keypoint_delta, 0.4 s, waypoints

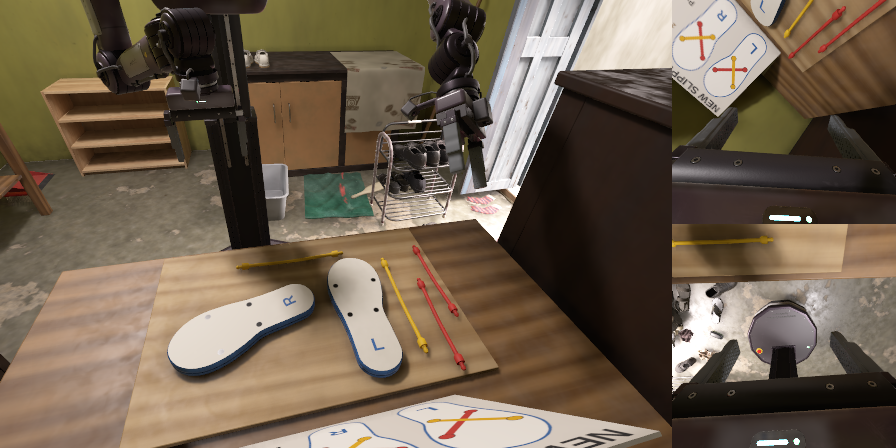R -237 300 616, 0 100 0, -96 0 -29, 110. L 226 258 477, 9 66 -75, 64 54 55, 110. Camera 511, 2 61 79, 100 -3 0

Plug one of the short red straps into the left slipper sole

R500500500500500500500500500 L490504461551444463481522515
